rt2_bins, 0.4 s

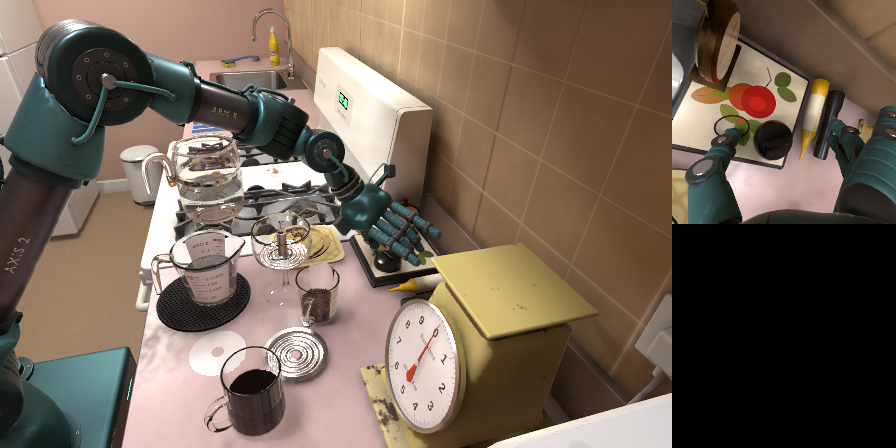R 698 169 982, 55 -18 -81, 33 -85 41, 108, tips 0 -64 145, 35 103 129, 12 63 146, -12 63 147, -35 102 129. Camera 420 -440 1460, 21 81 -54, 97 -25 0

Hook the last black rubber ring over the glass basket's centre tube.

0 110 132 129 108 146 148 30 128 127 128 128 128 128 128 128 128 128 128 128 128 128 128
